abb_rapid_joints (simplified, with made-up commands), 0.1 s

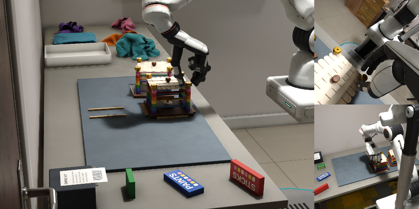R joints -7 31 86 -45 123 132, 532 30 141, 1 2 -100, -98 -22 -1, 29, tips 22 42 176, 33 92 178, 9 91 178, -14 57 87, -31 57 78. Torso joints 482. Base. Camera 981 1705 711, -18 -92 -36, -98 20 0
MoveAbsJ [-7.1,31.0,86.0,-45.4,123.5,131.9], v10, fine, tool0;
g_MoveTo 28.7;
Set_thumb [21.7,41.6,176.4];
Set_index [33.5,91.8,177.8];
Set_middle [8.9,91.5,178.0];
Set_ring [-14.2,57.3,86.7];
Set_little [-31.1,56.7,78.4];
Set_torso [481.6];
Set_base [0.0,0.0,0.0];

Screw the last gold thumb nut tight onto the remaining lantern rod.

MoveAbsJ [-13.0,27.6,91.6,-54.3,116.5,117.9], v400, fine, tool0;
g_MoveTo 28.3;
Set_thumb [21.2,42.1,176.4];
Set_index [33.4,91.3,178.1];
Set_middle [8.9,91.5,177.9];
Set_ring [-14.2,57.5,89.9];
Set_little [-30.8,56.6,80.2];
Set_base [0.2,0.0,0.0];
